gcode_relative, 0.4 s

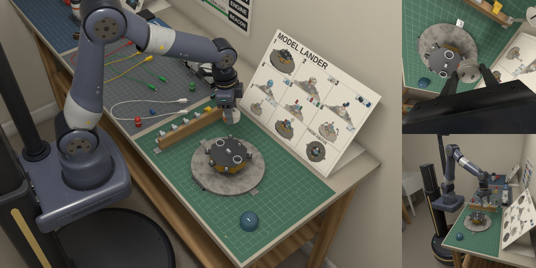R 504 -112 159, 13 -11 -99, 66 75 0, 53. Base. Camera -36 -890 1096, 33 59 -74, 87 -49 -1

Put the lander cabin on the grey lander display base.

G91 G1 X-41.5 Y-59.1 Z-37.2 A0.0 B0.0 C0.0 S43.1
